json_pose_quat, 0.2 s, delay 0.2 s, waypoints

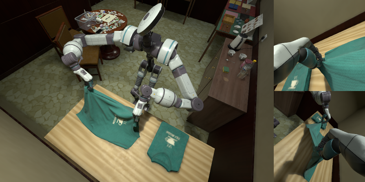R 617 -260 1141, 18 -1 -98, 1 100 -1, 0, tips 12 55 150, 28 68 154, 5 76 156. L 613 199 1023, 18 1 -98, -96 -22 -17, 0, tips 15 -46 154, 30 -57 151, 5 -64 152. Base. Camera 986 369 2012, -51 -24 -83, -49 87 5
{"right": {"position": [0.617, -0.260, 1.141], "rotation": [0.091, 0.002, 0.996, -0.004], "gripper": 0.000, "thumb": [0.012, 0.055, 0.150], "index": [0.028, 0.068, 0.154], "middle": [0.005, 0.076, 0.156]}, "left": {"position": [0.613, 0.199, 1.023], "rotation": [0.058, -0.780, 0.620, -0.066], "gripper": 0.000, "thumb": [0.015, -0.046, 0.154], "index": [0.030, -0.057, 0.151], "middle": [0.005, -0.064, 0.152]}, "base": [0.000, 0.000, 0.000]}

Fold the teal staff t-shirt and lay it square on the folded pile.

{"right": {"position": [0.618, -0.268, 1.188], "rotation": [0.112, 0.006, 0.994, -0.005], "gripper": 0.001, "thumb": [0.025, 0.084, 0.136], "index": [0.029, 0.044, 0.143], "middle": [0.007, 0.058, 0.148]}, "left": {"position": [0.618, 0.198, 1.079], "rotation": [0.065, -0.778, 0.621, -0.072], "thumb": [0.027, -0.091, 0.132], "index": [0.028, -0.043, 0.143], "middle": [0.007, -0.055, 0.148]}, "base": [0.000, 0.000, -0.001]}
